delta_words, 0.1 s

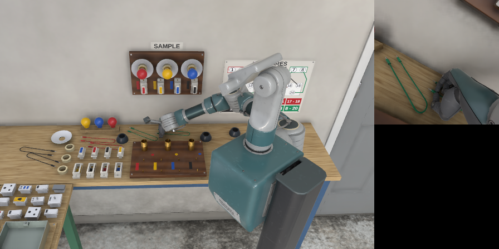R -98 1069 1251, -18 98 10, -3 -11 99, 0, tips 17 37 106, 19 53 108, 6 43 74, -10 40 66, -22 39 60. Base. Camera 1916, 2 63 78, 100 -3 0

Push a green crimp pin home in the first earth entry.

R up 3 tipaway 0t502516489i503486489m500500498r500500497l501500497 B500500500
